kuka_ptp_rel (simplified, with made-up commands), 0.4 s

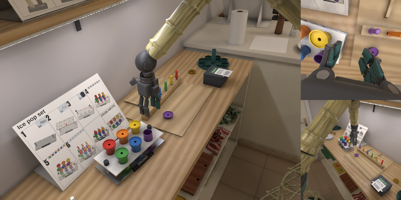R joints 134 4 22 94 -26 -45 56, 791 -62 989, 1 1 -100, -40 -92 -1, 61. Torso joints 647. Base. Camera 493 711 1616, 29 -76 -58, -95 -30 -8

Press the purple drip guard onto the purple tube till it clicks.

PTP_REL {A1 2.12, A2 4.34, A3 -4.58, A4 8.08, A5 -3.35, A6 5.77, A7 -1.77}
GRIP(68.7)
SET_torso({t1 1.2})
